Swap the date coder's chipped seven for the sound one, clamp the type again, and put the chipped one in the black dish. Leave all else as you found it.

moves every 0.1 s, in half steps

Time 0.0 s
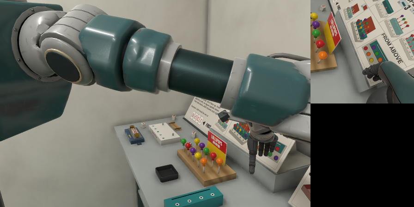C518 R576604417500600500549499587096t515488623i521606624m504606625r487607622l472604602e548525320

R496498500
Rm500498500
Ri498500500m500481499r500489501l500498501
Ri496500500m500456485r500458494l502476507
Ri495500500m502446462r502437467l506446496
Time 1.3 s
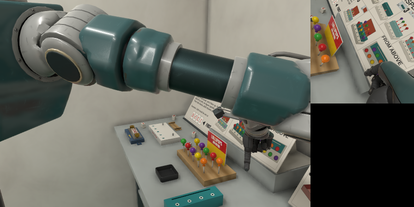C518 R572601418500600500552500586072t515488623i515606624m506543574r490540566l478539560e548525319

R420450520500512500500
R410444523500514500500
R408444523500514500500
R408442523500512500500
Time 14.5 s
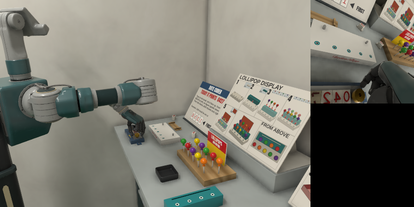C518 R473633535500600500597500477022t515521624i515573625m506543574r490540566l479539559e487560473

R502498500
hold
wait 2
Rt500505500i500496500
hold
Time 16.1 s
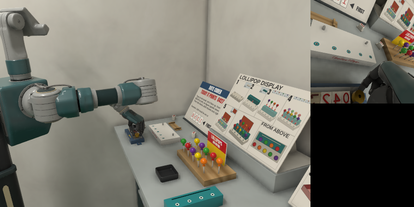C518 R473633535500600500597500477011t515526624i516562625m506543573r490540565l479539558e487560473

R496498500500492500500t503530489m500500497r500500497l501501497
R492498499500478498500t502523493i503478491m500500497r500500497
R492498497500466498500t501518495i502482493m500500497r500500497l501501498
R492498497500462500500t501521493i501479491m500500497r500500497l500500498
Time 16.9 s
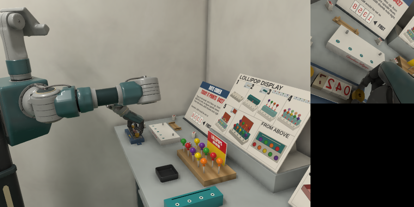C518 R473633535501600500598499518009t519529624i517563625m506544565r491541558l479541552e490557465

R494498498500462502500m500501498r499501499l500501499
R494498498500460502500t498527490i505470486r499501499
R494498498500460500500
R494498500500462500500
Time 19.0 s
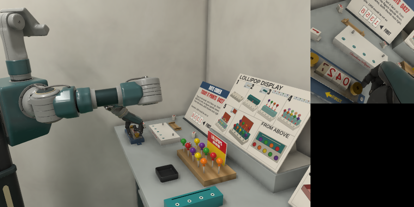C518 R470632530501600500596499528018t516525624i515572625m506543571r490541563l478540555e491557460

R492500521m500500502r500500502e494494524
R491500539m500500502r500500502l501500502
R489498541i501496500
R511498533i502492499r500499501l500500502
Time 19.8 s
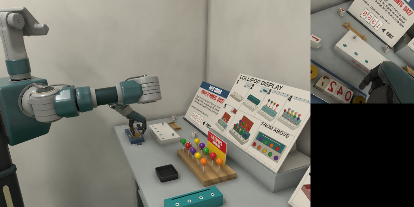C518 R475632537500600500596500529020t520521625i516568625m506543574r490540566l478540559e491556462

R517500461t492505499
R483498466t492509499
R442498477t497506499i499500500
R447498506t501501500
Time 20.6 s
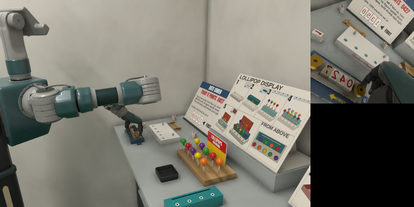C518 R470632535501600500596499528020t515525625i514576626m506543574r490540566l478540559e490557465

R538500523i502492499
R539498493
R518498471i499500500
R515498463t497503500i499501500
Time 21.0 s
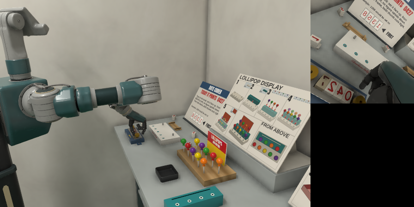C518 R475632537500600500596500529020t521520625i516568625m506543574r490540566l478540559e491556462

R517500463t493505499
R485500465t493508499
R444498475t496508499
R448498504t500501500
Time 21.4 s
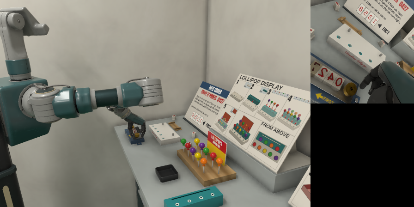C518 R472632529500600500596500528016t513526624i515569625m506543574r490540566l478540559e492557458

R479498530
R491500537t502498500e491496533
R487500539i501496500
R511500533i502493499
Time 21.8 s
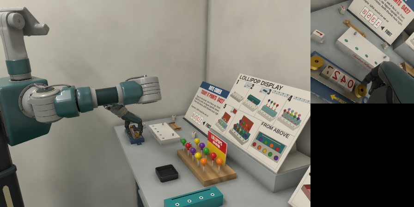C518 R470632536501600500596499528020t515525624i514576626m506543574r490540566l478540559e490556465

R540498521i502491499
R541498495i500496500
R518498471i499500500
R515500463
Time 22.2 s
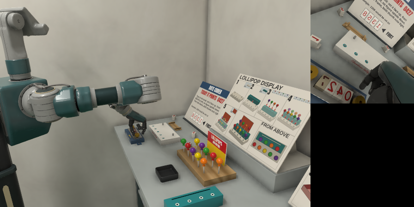C518 R475632536500600500596500529021t519519625i515568625m506543574r490540566l478540559e491556462

R517500463t495506499i500501500
R482498468t495509499
R442498477
R448498504t500501500
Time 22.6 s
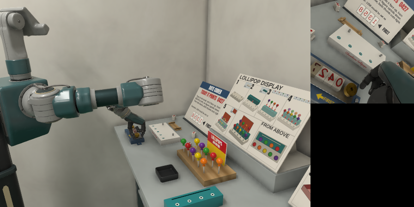C518 R474632530500600500596500528016t514525624i515569625m506543574r490540566l478540559e491556458

R480500528t501499500
R491500537t501498500
R489500539
R511500533i502493499
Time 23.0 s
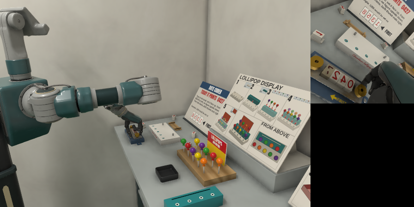C518 R470632534501600500596499528020t514525624i514576626m506543574r490540566l478540559e490557465

R540498521i502491499
R539498495i500497500
R518498471i499500500
R515500463t498504500
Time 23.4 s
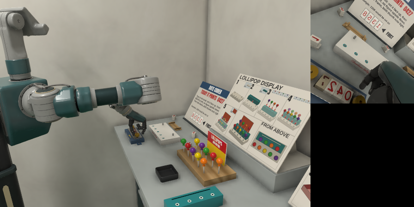C518 R475632537500600500596500529021t518520625i515568625m506543574r490540566l478540559e491556462

R517500463t496506500i500501500
R482498468t496509499
R442498477e497500514
R448498504t500501500e493496532
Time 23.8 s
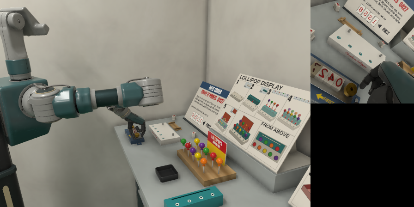C518 R472632529500600500596500528015t514526624i515569625m506543574r490540566l478540559e491556458

R480500528t501499500
R491500537t501498500
R489498539i501496500
R511500533i502492499
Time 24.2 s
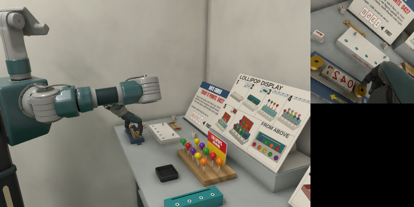C518 R470632536501600500596499528020t515524624i514576626m506543574r490540566l478540559e490556465

R540500521i502491499
R539498495
R518498473i499500500
R515498463i499502500
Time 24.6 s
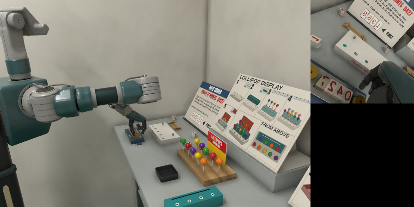C518 R475632536500600500596500529021t519520625i516568625m506543574r490540566l478540559e491556462

R519500467t495506499
R495500492t495509499
R464498517t498508499
R464498519
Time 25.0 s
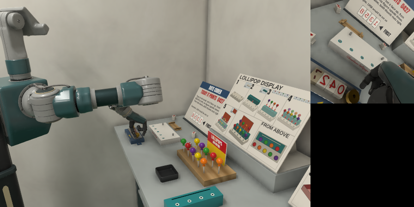C518 R474632534500600500596500528016t513525624i515570625m506543574r490540566l478540559e491556461

R483498509
Rt502499500
Rt502497500
R496500496
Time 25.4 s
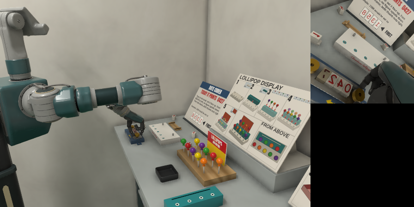C518 R473632535500600500596500528016t515526624i515570625m506543574r490540566l478540559e490556462

R484500477
R475498460
R483498483
R494500520i500496500
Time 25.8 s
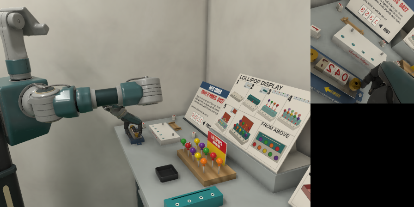C518 R470632530501600500596499528018t515524624i515571625m506543574r490540566l478540559e491556460

R491500539
R487500541i501496500
R511500533i502492499
R540500521i502490499
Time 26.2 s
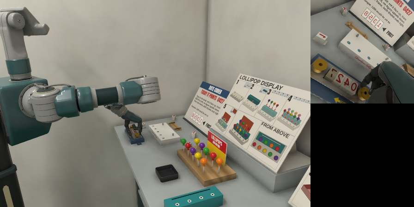C518 R470632538501600500596500529018t515524624i515570626m506543574r490540566l478540559e490557466

R539498495i500497500
R516498473i500501500
R515498463t497504500
R517500463t495506500
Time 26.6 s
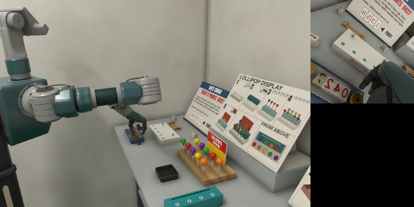C518 R476632534500600500596500529023t518518625i516568625m506543574r490540566l478540559e491556460

R483500466t495509499
R442498477e497498514
R450498504t501501500e494500530
R479498530t501499500e491500535
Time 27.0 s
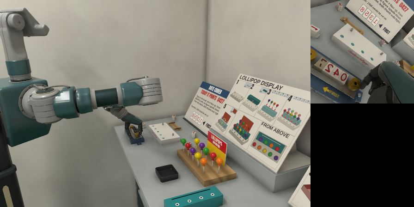C518 R470632530501600500596499528015t514526624i515569625m506543574r490540566l478540559e491556460

R491500539
R489498539t501499500
R512500531
R538498521i501492499
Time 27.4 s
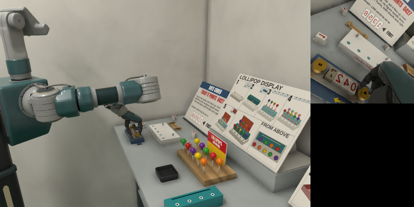C518 R470632538501600500596500528017t515525624i515571626m506543574r490540566l478540559e490556466

R539498495
R518498473i499500500
R517500463
R517500463t495506499i500501500
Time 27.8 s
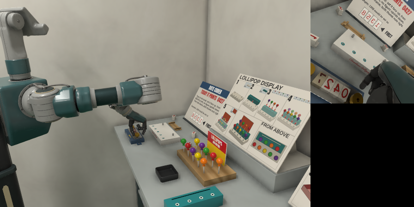C518 R476632534500600500596500529024t519518625i515569625m506543574r490540566l478540559e491556460

R483498466t494509499
R442498477t497507499
R450498504t500501500
R480500528t502498500
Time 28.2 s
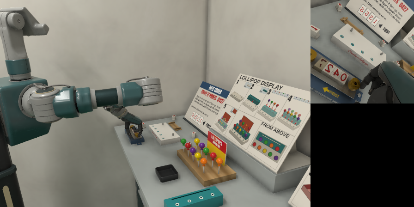C518 R470632530501600500596499528015t513526624i515570625m506543574r490540566l478540559e491556460

R491500537
R489500539
R511500533i502493499
R538498521i502491499
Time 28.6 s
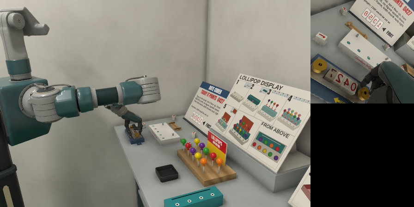C518 R469632537501600500596500528019t515524624i515574626m506543574r490540566l478540559e490557466

R539498495i500497500
R518500473
R517500463t497503500i499501500
R517500463t494506499
